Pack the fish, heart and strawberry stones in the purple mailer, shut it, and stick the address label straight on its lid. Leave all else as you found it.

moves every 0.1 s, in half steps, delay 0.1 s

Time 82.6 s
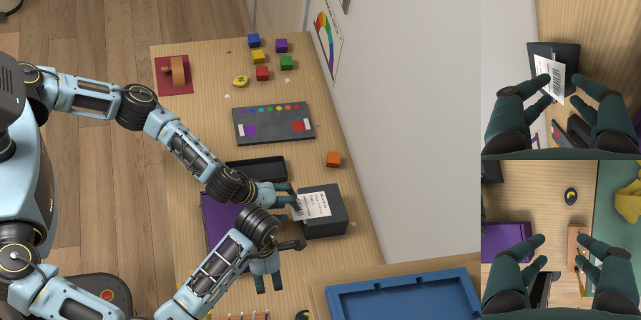C554 R519821407514599502515500401043t518471631i519530631m481530631r481471631e457791358 L537852470575564515437576488028t519522631i519478631m481478631r481522631e438806513

hold
hold
L499498502
hold
hold
Lt500495500i500504500m500505500r500495500
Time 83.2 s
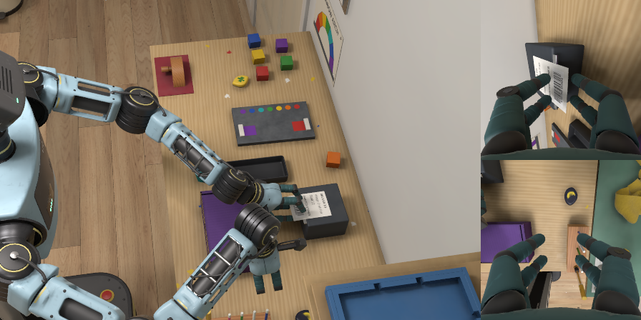C554 R519821407514599502515500401043t518471631i519530631m481530631r481471631e457791358 L540853471575564514437577488028t519522631i519478631m481478631r481522631e439805510

hold
L496498502t500495500i500504500m500505500
Lt500495500i500504500m500505500r500495500
Lt500495500i500504500m500505500r500495500
Lt500495500i500504500m500505500
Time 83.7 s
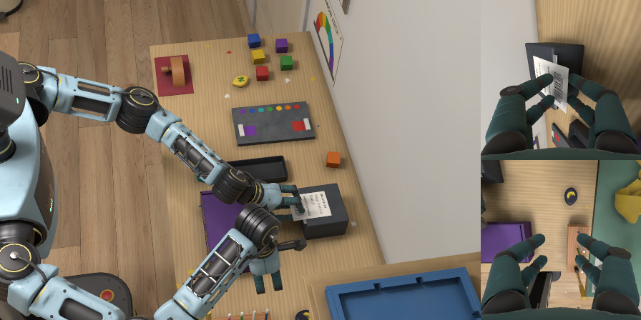C554 R519821407514599502515500401043t518471631i519530631m481530631r481471631e457791358 L540853471575564514437577488018t519516631i519482631m481483631r481517631e439805510

Lt500495500i500504500m500505500r500495500
Lt500495500i500504500m500505500r500495500
Lt500495500i500504500m500505500
Lt500495500i500504500m500505500r500495500
Lt500496500i500504500m500501500r500495500
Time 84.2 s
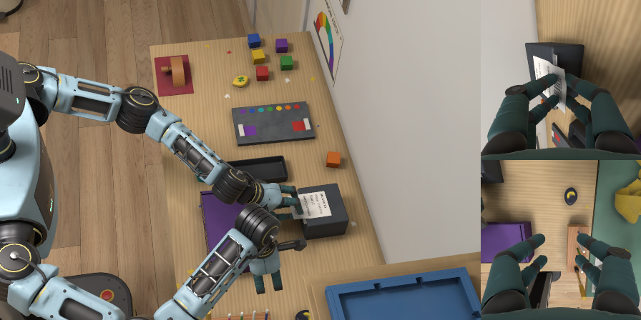C554 R519821407514599502515500401043t518471631i519530631m481530631r481471631e457791358 L540853471575564514437577488004t519508631i519488631m481490631r481510631e439805510

Lt500500499i500499500m500500499r500495500
Lt500497499i500503499m500506498r500497499
L499500502500502500500t500494497i500509496m500512495r500494496
Lt500491496i500514494m500516493r500489494
Lm500516493
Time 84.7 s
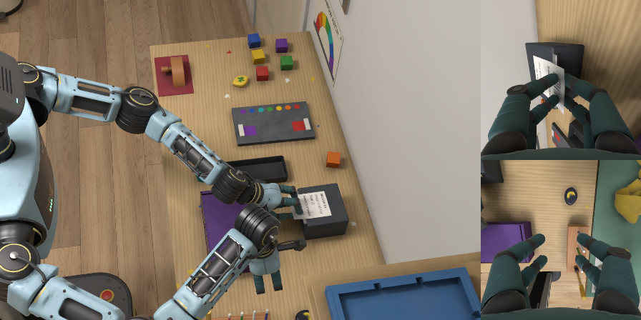C554 R519821407514599502515500401043t518471631i519530631m481530631r481471631e457791358 L540853471575564514437577488001t518506631i519489631m481490631r481507631e439805510

L497498501m500515493
L494488501
L493472500m500514494
L485452498m500515493
L478434498
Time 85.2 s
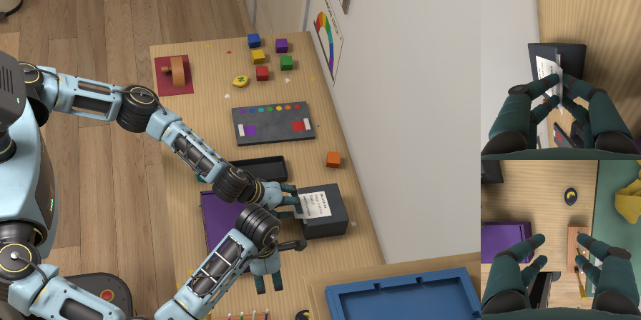C554 R519821407513599502515500401043t518471631i519530631m481530631r481471631e457791358 L540851471575564514437577489000t519504630i519492630m481492631r481505630e439805511

L473422497m500513494
L472418496
L458422492501500498500e502474530
R497500505 L438434486
R492500523 L411458479499502497500
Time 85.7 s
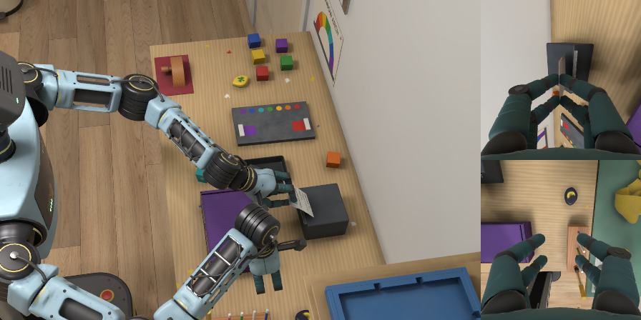C554 R519821407513599502515500401043t518471631i519530631m481530631r481471631e457791358 L534835469576564514437577489000t519503630i519492630m481493631r481505630e439800518

R488502549 L394482473499502497500
R484506580e518502547 L385500472
R483510605e521502563 L383510471501500498500
R480514617e523500576 L386520470501500498500e487522513
R478514624e520500584 L395528471e488522507
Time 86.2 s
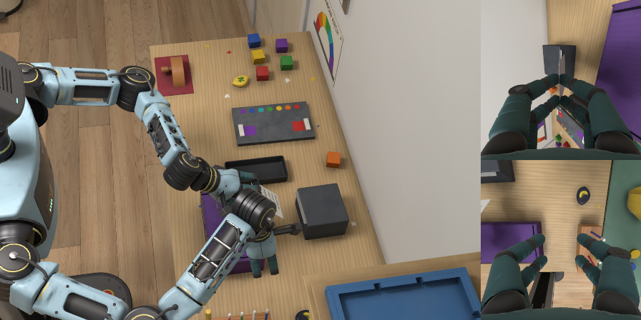C554 R517822419513599502515500401043t518471631i519530631m481530631r481471631e460791365 L512830464577562513439578489000t519503630i519492630m481493631r481505630e436803526

R477512625 L415530477500500500500
R477512625 L437526484500500500500
R479512622 L463516491
R479512615
R483510594 L494502498
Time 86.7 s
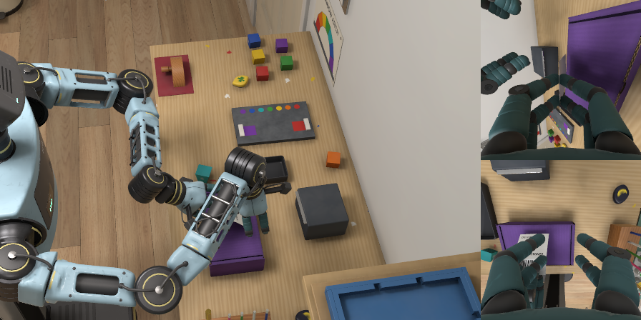C554 R513826447513599502515500401043t518471631i519530631m481530631r481471631e463791385 L494836459578561512440579490000t519503630i519492630m481493631r481505630e434807526

R485508569
R491504537
R495500516
hold
hold
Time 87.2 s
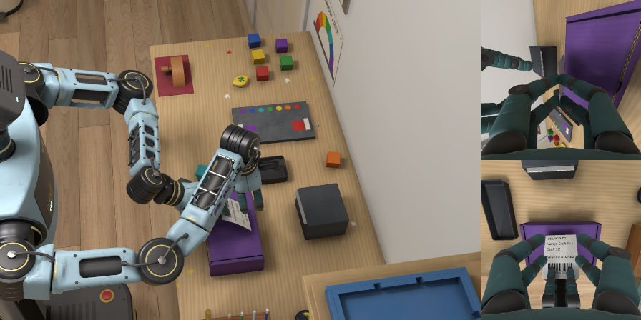C554 R511828461513599502515500401043t518471631i519530631m481530631r481471631e462790398 L494836459578561512439579490000t519503630i519492630m481493631r481505630e434808526

Lt500495498i500512494r500492496
hold
hold
R498500496
hold
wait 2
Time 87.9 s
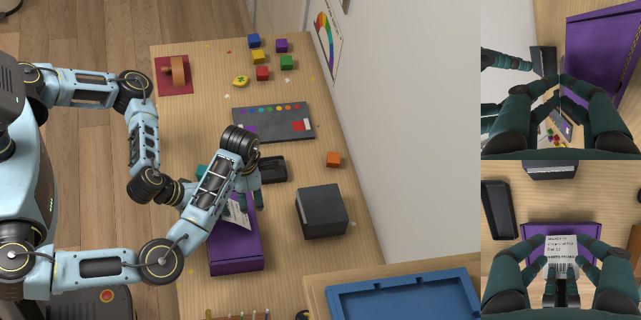C554 R511828461514599502515500401043t518471631i519530631m481530631r481471631e462790397 L494836459578561512439579490000t519504630i519492630m481493631r481505630e434808526

hold
R502518501t500505500i500495500m500495500r500505500 L501516503
R508540503499500497500 L501532503
R512566503t500505500i500495500m500495500r500505500 L496542502
R516580505500498496500t500505500i500495500m500495500r500506500e493524507 L488542500
R510582504t500504500i500495500m500495500 L485538498
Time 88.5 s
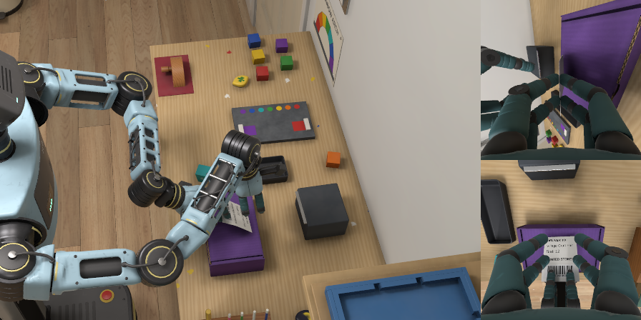C554 R512834462514599502515500401035t518475631i519526631m481526631r481475631e462793398 L494841459578562513439579490000t519504630i519492630m481493631r481505630e433809526

R506572502t500503499i500496499m500496499r500504499 L485534498
R501558498t500506498i500491497m500491497r500509497 L487532499
R498542499t500501500i500499500m500499500r500501500 L489528498
R498530499t500499501i500500501r500499501 L492518497
R498522499 L496508500
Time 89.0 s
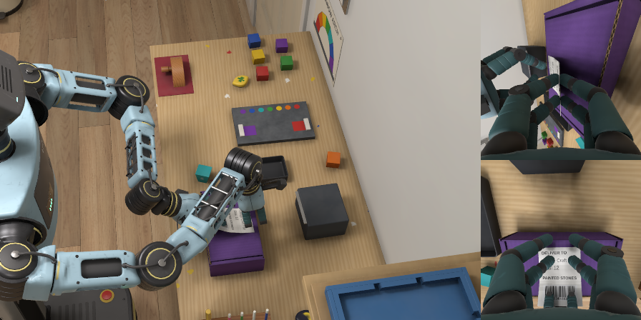C554 R514849462515599502516500401020t518482630i519518630m481518630r481483630e460798399 L491849459578561512439579490000t519504630i519492630m481493631r481505630e431813526

Rm500501501
hold
Rr500499500
R497504501
Rm500501501r500498500
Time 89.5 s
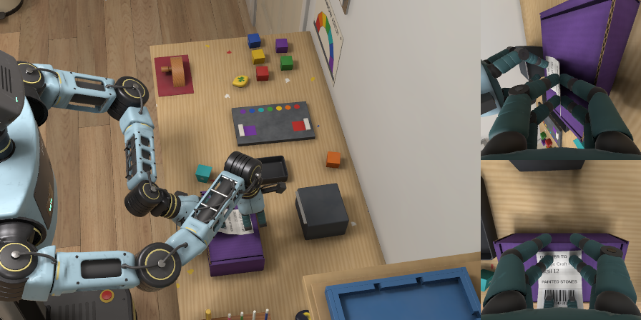C554 R514852462515599502516500401025t518479631i519520631m481520631r481480631e460799399 L491850459578561512439579490000t519504630i519492630m481493631r481505630e430813526

Lt500496499i500509496m500510496r500494498
R496506500 L500496500t500499500i500503499m500503499r500498500
R494508498 Lt500501500i500499500m500499500r500501500
L503494499t500503500i500497500m500497500r500503500
Rm500502501 Lt500505500i500495500m500495500r500505500
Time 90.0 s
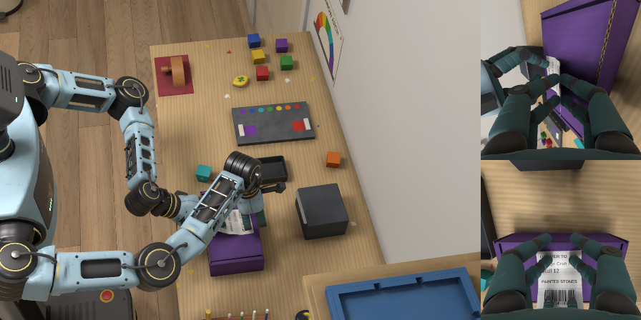C554 R514852462516599502516500401025t518479631i519520631m481520631r481479631e460799399 L491850459578561512439579490000t519505631i519491630m481492631r481506630e430813526

R496508500 L500496500t500519500i500485500m500486500r500518500
L496496500t500521500i500489501m500487500r500520501
L494496498t500519499r500519500
L491496499t500511499r500514500
L488498497i500498500
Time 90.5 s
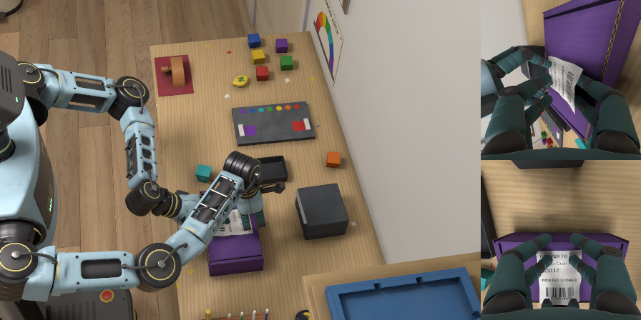C554 R513852462515599502516500401025t518479631i519520631m481520630r481479631e460799399 L492849459578561513440579490032t518527631i519479631m481479631r481526631e431813526

Rm500503502 L489498498t500499500i500504499m500505499r500497500
L489498498t500492499i500509497m500510497r500488498
L489498498t500489499i500514496m500515496r500483497e504494500
L489498498m500511496
Rm500504502r500500501 L490496496t500493499i500509498m500509498r500490498
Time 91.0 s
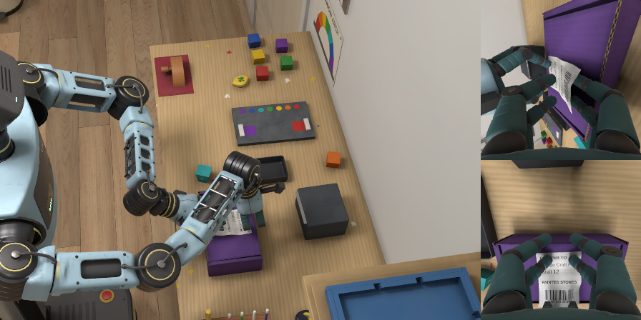C554 R513852462515599502516499401025t518479631i519520631m481519631r481479631e460800399 L490849459578561513440579490017t518521630i519488628m481489628r481518629e431813526

L490498496i500503500m500503500r500496499
L489496495t500499500i500500501m500500501r500499500
Rm500504502 Lt500500501i500498502m500498502
Rm500504502 L489496495i500497502m500497502r500501501
L489498495t500501501
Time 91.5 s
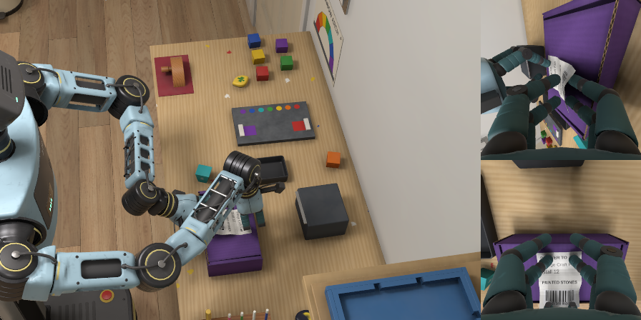C554 R513852462515599502516500401025t518479631i519520631m481520631r481480631e460800399 L490849459578561513440579490009t518517630i519491629m481492628r481515630e431813526

L489498495
Rm500505502r500499500 Lt500505501i500488502m500488502r500506501
Lt500505501i500487502m500487502r500508500
Lr500506500
hold
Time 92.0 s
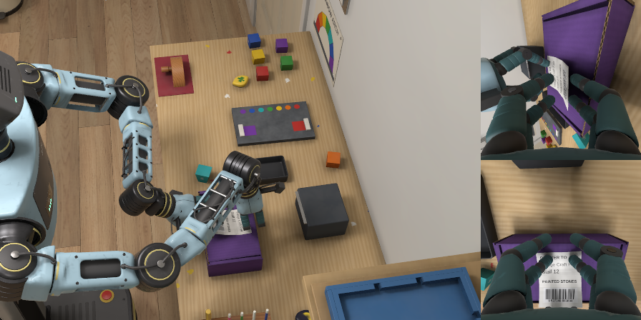C554 R513852462515599502516500401025t518479631i519520631m481520631r481479631e460800399 L488848458578561512440579490024t518521631i519481631m481482631r481521631e431813526

Rm500506502 Li500498500
L500500500
Lm500499500
hold
L501502498
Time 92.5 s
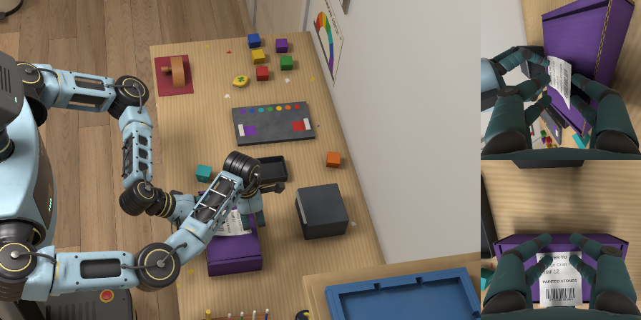C554 R513852462515599502516500401025t518479631i519520631m481520631r481480631e460800399 L488848458578561512439579490028t518522631i519478631m481478631r481523631e431813526

hold
hold
L500500500
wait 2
R495506497t500498500i500502500m500508501r500496500 L491476499t500503500i500498500m500498500r500502500
R488506497 L482456503501500503500
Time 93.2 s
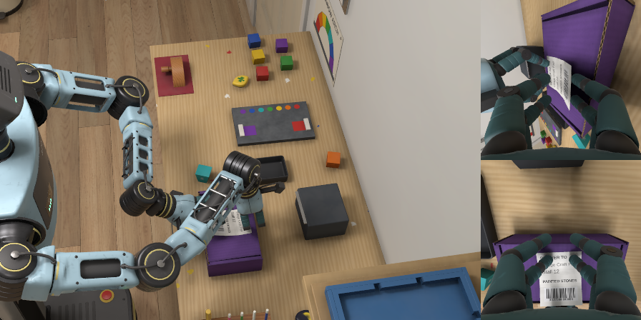C554 R513852462515599502516500401025t518479631i519520631m481520631r481480631e460800399 L488849458578561512439579490028t518522631i519478631m481478631r481523631e431813526

R475506494m500509501r500496500 L478446531499500513500
R463506491r500497500 L479448567497500524500
R454506490 L480450601496500528500e467466588
R452508490 L480452617496500526500e455456600
R452508493m500503501 L481452623497498519500e444452602
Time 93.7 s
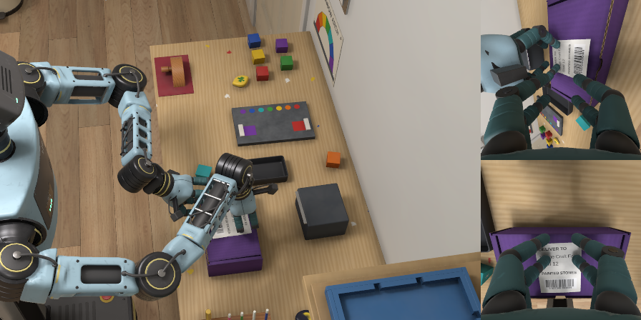C554 R508852461516599502516500401029t518478631i519522631m481526631r481476631e460802395 L484839468570570511430571489033t518525631i519476631m481476631r481524631e428809536

R450508492m500502501r500501501 L480454625498498518500
R452508490m500500501e497512472 L480454620498498515500
R452508490m500499501r500502501 L482456614499498513500
R454508490m500498501r500501500 L485462595500500512500
R456504491m500498500 L488470571499500509500
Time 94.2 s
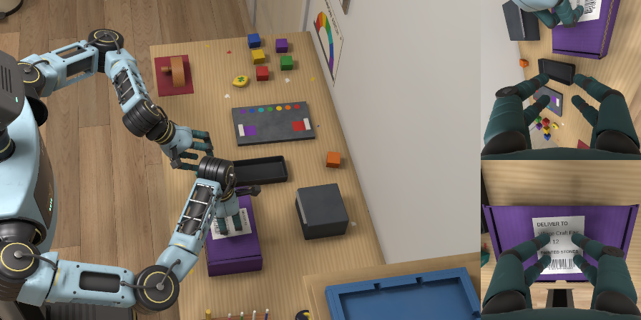C554 R498853460516599502516500401029t518478631i519522631m481526632r481477631e459805388 L480829495560579509422561487033t518525631i519476631m481476631r481524631e413799557

R469486492m500498500 L493482541
R482462491 L496492517
R495432475m500498500
R497416456
R498412432e508466443 L497498498
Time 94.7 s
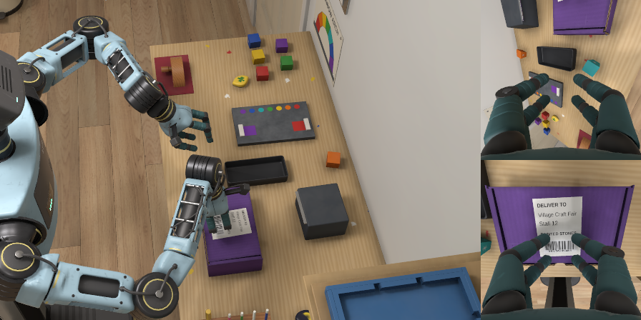C554 R492847458516599502516500401029t518478631i519522631m481524632r481478631e459805385 L479825505557582508419558487033t518525631i519476631m481476631r481524631e406795563

R497416415501500498500
R500424407
R500430410
R500442426
R499456445498500499500e495472459
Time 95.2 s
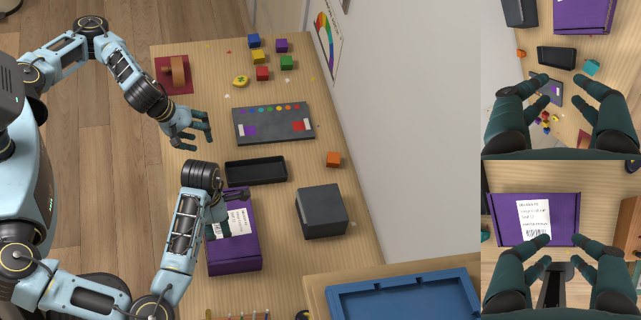C554 R492828439517598504516501401029t518478631i519522631m481523632r481478631e459798367 L478825505557582509419558487033t518525631i519476631m481476631r481524631e406794563

R499474468e499474476
hold
hold
hold
hold
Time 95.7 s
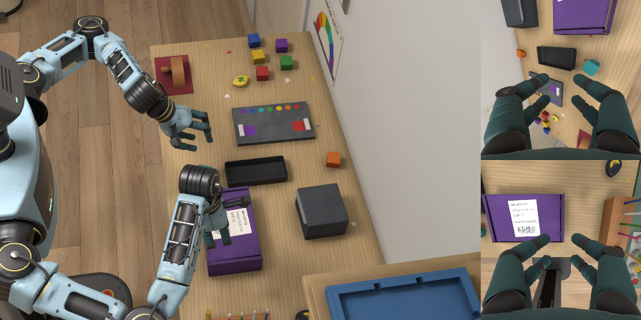C554 R493823433518598503516500401029t518478631i519522631m481523632r481478631e459795364 L478825505557582509419558487033t518525631i519476631m481476631r481524631e406794563

R497500498
hold
hold
hold
hold
hold
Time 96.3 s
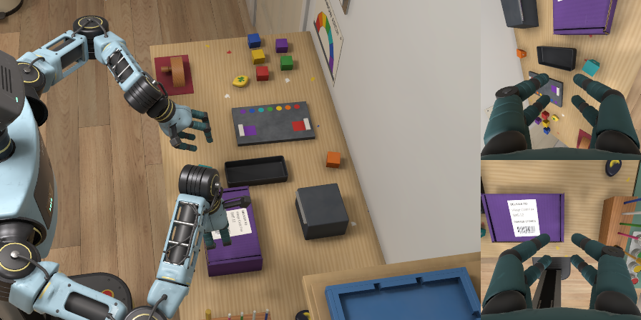C554 R492823433518598503516500401029t518478631i519522631m481523632r481478631e459795364 L478825505557582509419558487033t518525631i519476631m481476631r481524631e406794563

hold
hold
hold
hold
hold
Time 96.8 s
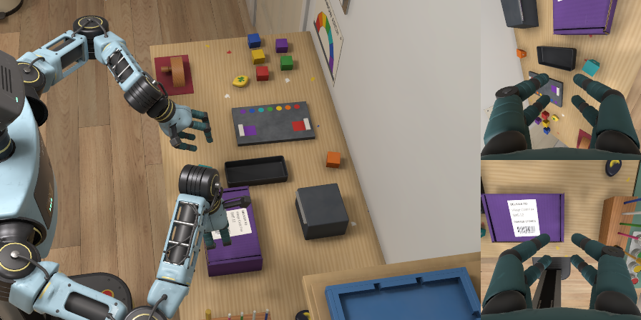C554 R492823433518598503516500401029t518478631i519522631m481523632r481478631e459795364 L478825505557582509419558487033t518525631i519476631m481476631r481524631e406794563

done
